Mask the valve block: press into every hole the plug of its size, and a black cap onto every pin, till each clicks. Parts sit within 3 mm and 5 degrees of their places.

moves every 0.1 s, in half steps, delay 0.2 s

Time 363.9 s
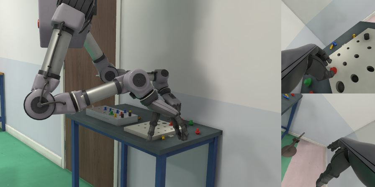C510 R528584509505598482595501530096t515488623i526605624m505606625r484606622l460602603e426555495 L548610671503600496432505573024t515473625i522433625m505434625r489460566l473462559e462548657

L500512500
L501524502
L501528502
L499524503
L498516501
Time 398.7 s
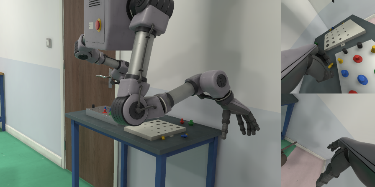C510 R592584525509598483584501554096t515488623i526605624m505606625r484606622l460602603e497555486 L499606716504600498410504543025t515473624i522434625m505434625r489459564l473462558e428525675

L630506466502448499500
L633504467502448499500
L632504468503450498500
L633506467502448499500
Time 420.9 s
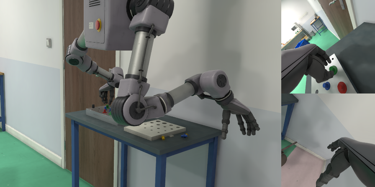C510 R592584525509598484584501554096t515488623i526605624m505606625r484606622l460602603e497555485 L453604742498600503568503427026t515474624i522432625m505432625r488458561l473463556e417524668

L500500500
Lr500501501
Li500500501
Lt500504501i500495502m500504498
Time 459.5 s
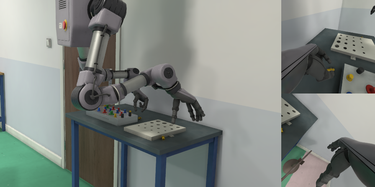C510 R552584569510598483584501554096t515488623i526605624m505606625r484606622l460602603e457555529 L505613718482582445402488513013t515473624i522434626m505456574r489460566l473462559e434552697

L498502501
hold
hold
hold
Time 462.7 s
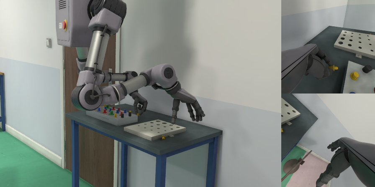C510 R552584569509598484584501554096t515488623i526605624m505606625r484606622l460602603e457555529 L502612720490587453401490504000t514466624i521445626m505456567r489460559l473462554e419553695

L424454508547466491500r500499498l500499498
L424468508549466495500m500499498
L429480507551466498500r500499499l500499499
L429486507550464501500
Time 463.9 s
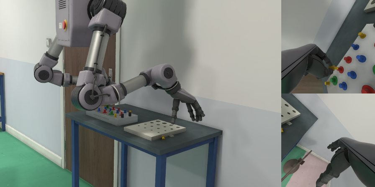C510 R552584569509598484584501554096t515488623i526605624m505606625r484606622l460602603e457555529 L459598731482586548421516440000t515466625i521446626m505455563r488457556l472460551e379550653

L440514514541468526500
L446522516536470527500
L465532508524480518500
L482538505511490510500
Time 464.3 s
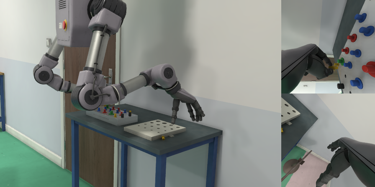C510 R552584569509598484584501554096t515488623i526605624m505606625r484606622l460602603e457555529 L444600735452560564435524428001t515466624i521446626m505455563r488457556l472460551e382552650

L492526503503496505500
L498510501t504489497i499510496
Lt503493498i499507498
Lt503494498i500505498m500500502r500500501l500500501
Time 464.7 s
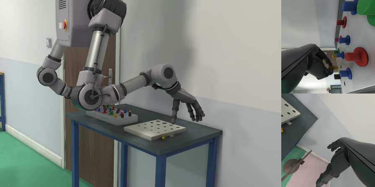C510 R552584569509598484584501554096t515488623i526605624m505606625r484606622l460602603e457555529 L441605736446554565437525427001t515466624i521446626m505455563r488457556l472460551e385554651

Lm500501503r500501502l500501502
Lr500501503
Lt501494499
hold
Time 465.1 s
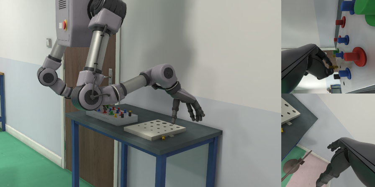C510 R552584569509598484584501554096t515488623i526605624m505606625r484606622l460602603e457555529 L441605735446554565437525427001t517466624i521445626m505456565r488458557l472461552e385554650

hold
hold
L498504501
L498510501
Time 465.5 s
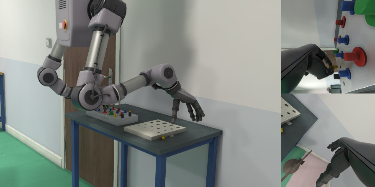C510 R552584569509598484584501554096t515488623i526605624m505606625r484606622l460602603e457555529 L441605735446554565437525427001t516466625i521445626m505456566r488458559l473461553e385554650

L500514500
L502516499
L502514499
L500508500
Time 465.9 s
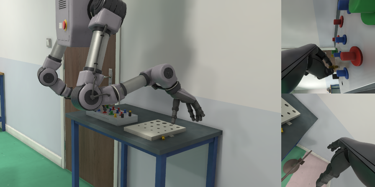C510 R552584569509598484584501554096t515488623i526605624m505606625r484606622l460602603e457555529 L441607735446554565437525427001t516466625i521445626m505456566r488458559l473461553e386554651

hold
hold
hold
L502500499
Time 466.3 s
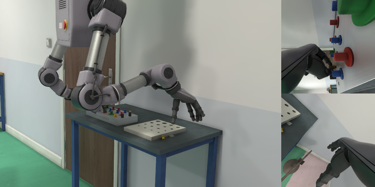C510 R552584569509598484584501554096t515488623i526605624m505606625r484606622l460602603e457555529 L441608735446554565437525427001t516466625i521445626m505456566r488458559l473461553e386554651

L503502498
L503504498
L503504498
hold
hold
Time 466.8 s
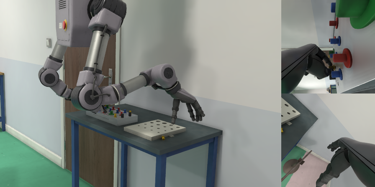C510 R552584569509598484584501554096t515488623i526605624m505606625r484606622l460602603e457555529 L442609735446554565437525427001t516466625i521445626m505456566r488458559l473461553e387554651

hold
L500502500t500497499i500503499m500500501
Lt500499500i500501500m500500499
L500504500t500501500i500499500m500500499
Lm500500499
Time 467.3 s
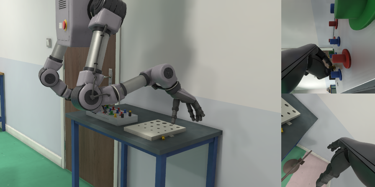C510 R552584569509598484584501554096t515488623i526605624m505606625r484606622l460602603e457555529 L442609735446554565437525427001t516467625i521444626m505456566r488458559l473461553e387554650

Lt500501500i500499500
L500494500t500502500i500499500m500500501
L500480500496496498500t501505500i501495500
L500466500493490493500t500507500i501491500m500500505r500501503l500501503
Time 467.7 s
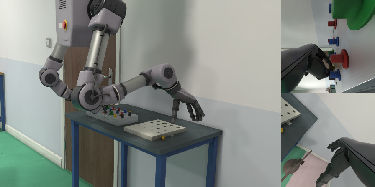C510 R552584569509598484584501554096t515488623i526605624m505606625r484606622l460602603e457555529 L442610735446554565437525427003t516468625i521443626m505456565r488458559l473461553e387554650

L500468500485476484500t500504500m500500506r500501505l500501504
L500478500477466475500m500500506r500501505l500501505
L503488501474458467500t499499500m500500504r500501504
L498492501475456464500l500500502
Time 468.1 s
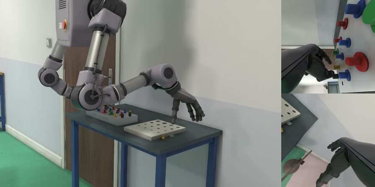C510 R552584569509598484584501554096t515488623i526605624m505606625r484606622l460602603e457555529 L441604734444563554448523418013t516474625i522435626m505456571r489459563l473462556e388555650

L498494501477454460500l500500501
L497494499480454458500m500500501
L496494498484454456500
L494494499486454456500
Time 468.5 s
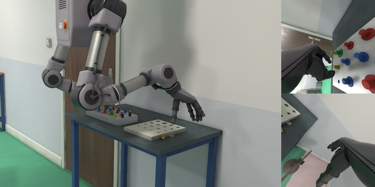C510 R552584569509598484584501554096t515488623i526605624m505606625r484606622l460602603e457555529 L441604733453585524481517403013t515473625i522434626m505456573r489460565l473462559e391556656

L492496498491454456500
L493496497495454456500
L492498495498456456500
L492500495501460461500
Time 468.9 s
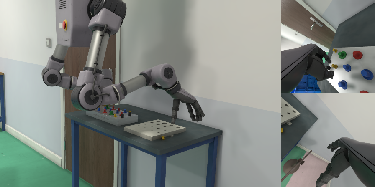C510 R552584569509598484584501554096t515488623i526605624m505606625r484606622l460602603e457555529 L441603732479598505518509402013t515473625i522434626m505456574r489460565l473462559e385553663

L494504494501468468500
L497510495502478477500
L498520497502488489500
L498528494
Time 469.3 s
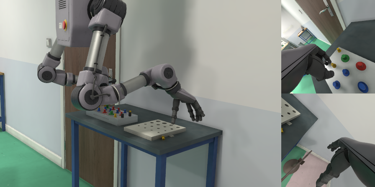C510 R552584569509598484584501554096t515488623i526605624m505606625r484606622l460602603e457555529 L441604731504600503544501410013t515473625i522434626m505456574r489460565l473462559e379550665

L500528493
L499532491t500500499
L500532488
hold
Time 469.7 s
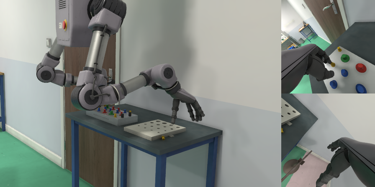C510 R552584569509598484584501554096t515488623i526605624m505606625r484606622l460602603e457555529 L440607731506600506547502412012t515473625i522436625m505456574r489460565l473462559e380551662

hold
L501530487i500497502
Li500496502
hold
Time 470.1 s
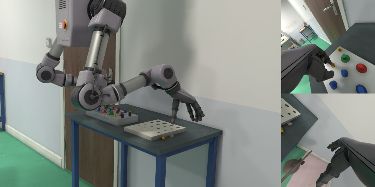C510 R552584569509598484584501554096t515488623i526605624m505606625r484606622l460602603e457555529 L440607731506600507547504412012t515473624i522436624m505456574r489460565l473462559e380551661

hold
L501510487i500495502
L501488487i500495503
L500472493
L498460501i500501500
L499472503i500503499
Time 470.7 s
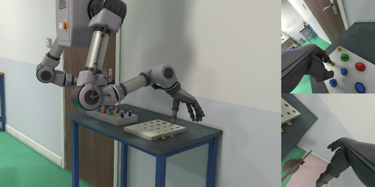C510 R552584568509598483584501554096t515488623i526605624m505606625r484606622l460602603e457556529 L441604729506600504547501412014t515473624i522431627m505456574r489460565l473462559e379550663

Li500503498
Li500502499
L500500500
B500499500
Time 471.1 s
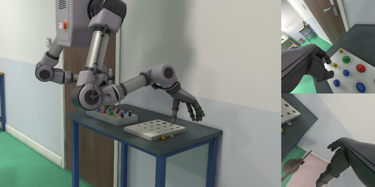C510 R552584569509598484584501554096t515488623i526605624m505606625r484606622l460602603e457555529 L440601730506600504547500412013t515473624i522434626m505456574r489460565l473462559e378549664

B499495498
B496486494
B493476490
L501502494499500498500 B490466486
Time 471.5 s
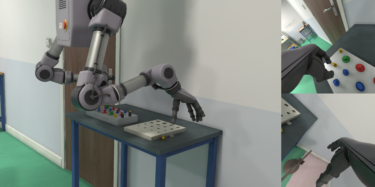C510 R552584566509598484585501553096t515488623i526605624m505606625r484606622l460602603e457555527 L442600728506600504546501411013t515473624i522434626m505456574r489460565l473462559e379549663

B487458483
B484450480
B482443477
B481437474
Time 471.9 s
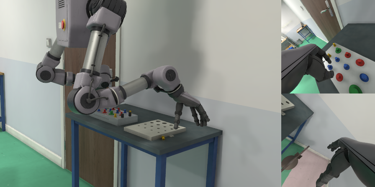C510 R553584540508598483588501548096t515488623i526605624m505606625r484606622l460602603e456555509 L452600707507600503541500409013t515473624i522434626m505456574r489460565l473462559e384549649

B480434473
B479433473
B478432472
B479434472
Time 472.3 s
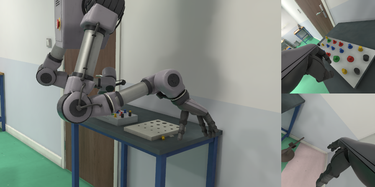C510 R553584507507598483591501542096t515488623i526605624m505606625r484606622l460602603e454555480 L464600681507600503535500406013t515473624i522434626m505456574r489460565l473462559e393549625

B480437473
B481441476
B482445478
B485452480
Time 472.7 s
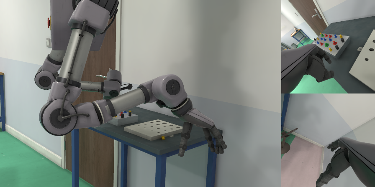C510 R550584471506598482594501535096t515488623i526605624m505606625r484606622l460602603e449555451 L474600652507600502528500404013t515473624i522434626m505456574r489460565l473462559e399549601

B488461483
B491469487
B494479492
B497489496
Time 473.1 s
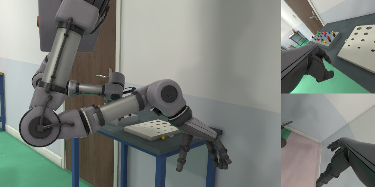C510 R546584447505598482595501530096t515488623i526605624m505606625r484606622l460602603e444555433 L480601631508600502523500403013t515473624i522434626m505456574r489460565l473462559e402549585

hold
hold
hold
hold
